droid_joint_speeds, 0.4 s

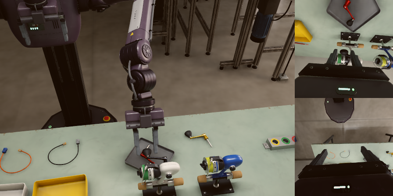R joints 148 4 -102 90 -84 57 173, 374 44 334, 0 0 -100, 0 100 0, 110. L joints -59 145 39 73 -34 11 132, 738 307 142, 60 -4 -80, 7 100 0, 42. Torso joints 682. Camera 1221 213 834, -71 14 -70, 19 98 0

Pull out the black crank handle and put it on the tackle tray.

[0.00, 0.00, 0.00, 0.00, 0.00, 0.00, 0.00, 0.00, -0.02, 0.01, 0.00, -0.01, 0.02, -0.01, 0.00, 0.99, 0.000]
